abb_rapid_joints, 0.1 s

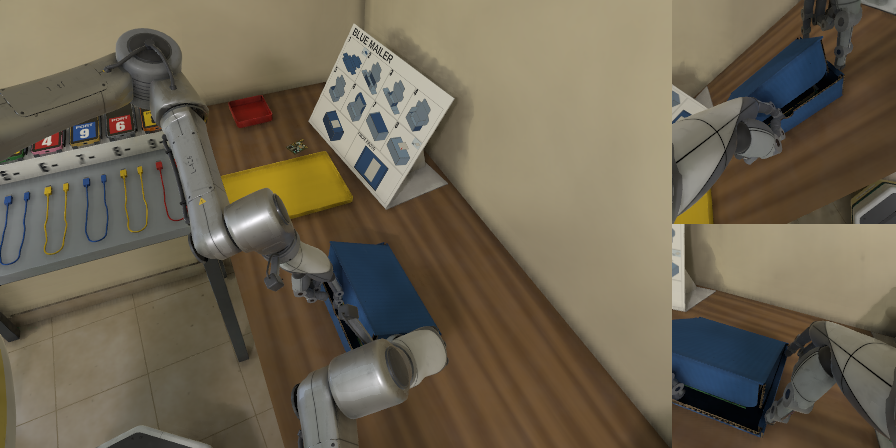R joints 40 52 -57 117 27 -64 94, 645 -150 91, 7 41 -91, 98 -19 -2, 62, tips 10 -4 134, 16 101 136, 7 47 80, -11 44 71. L joints 81 40 -94 120 55 -72 96, 541 19 86, -29 5 -96, -95 14 29, 0, tips 27 -85 101, 31 -118 130, 5 -44 70, -11 -41 63. Torso joints 706. Base. Camera 371 -407 795, 34 59 -74, 86 -50 -1
T_ROB_R: MoveAbsJ [40.3,51.9,-56.6,117.3,27.0,-63.5,94.2], vmax, fine, tool0;
T_ROB_R: g_MoveTo 62.0;
T_ROB_R: Set_thumb [9.6,-4.1,134.1];
T_ROB_R: Set_index [15.9,101.5,136.1];
T_ROB_R: Set_middle [6.6,46.9,80.2];
T_ROB_R: Set_ring [-10.5,43.8,71.2];
T_ROB_L: MoveAbsJ [80.7,40.3,-94.2,120.2,54.9,-71.7,96.5], vmax, fine, tool0;
T_ROB_L: g_MoveTo 0.0;
T_ROB_L: Set_thumb [27.3,-85.3,101.3];
T_ROB_L: Set_index [30.8,-118.3,130.4];
T_ROB_L: Set_middle [5.5,-43.5,70.1];
T_ROB_L: Set_ring [-10.6,-40.9,63.2];
Set_torso [706.2];
Set_base [0.0,0.0,0.0];

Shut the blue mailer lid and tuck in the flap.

T_ROB_R: MoveAbsJ [43.4,54.9,-57.3,117.0,33.2,-60.1,86.5], vmax, fine, tool0;
T_ROB_R: g_MoveTo 49.6;
T_ROB_R: Set_thumb [10.6,5.9,134.1];
T_ROB_R: Set_index [15.9,93.5,135.1];
T_ROB_R: Set_middle [6.3,47.3,79.8];
T_ROB_R: Set_ring [-10.5,43.8,71.1];
T_ROB_L: MoveAbsJ [80.8,40.3,-94.2,120.4,54.9,-71.9,96.7], vmax, fine, tool0;
T_ROB_L: Set_thumb [27.3,-84.9,101.6];
T_ROB_L: Set_index [31.3,-121.6,130.0];
T_ROB_L: Set_middle [5.7,-43.2,69.5];
Set_base [0.1,0.0,0.0];
